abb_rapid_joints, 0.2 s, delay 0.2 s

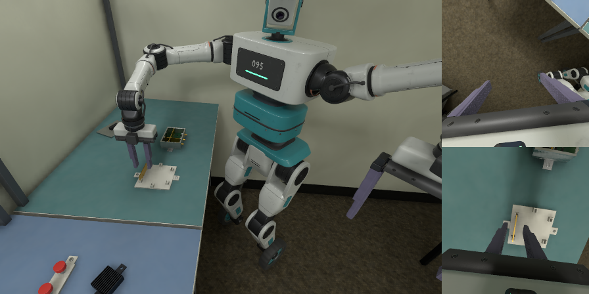R joints 85 30 -97 80 -92 80 3, 527 -161 53, -1 0 -100, -74 68 1, 40. L joints 8 117 -6 95 117 -90 2, 352 529 280, 0 0 -100, 0 -100 0, 128. Torso joints 367. Base. Camera 730 492 608, -54 -60 -59, -77 64 6
T_ROB_R: MoveAbsJ [85.2,29.7,-97.3,80.1,-92.0,80.2,3.4], vmax, fine, tool0;
T_ROB_R: g_MoveTo 40.0;
T_ROB_L: MoveAbsJ [7.5,117.0,-6.4,94.8,116.8,-89.6,1.5], vmax, fine, tool0;
T_ROB_L: g_MoveTo 128.0;
Set_torso [367.2];
Set_base [0.0,0.0,0.0];

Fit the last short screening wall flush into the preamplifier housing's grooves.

T_ROB_R: MoveAbsJ [83.4,29.5,-97.9,79.5,-93.5,78.0,3.5], vmax, fine, tool0;
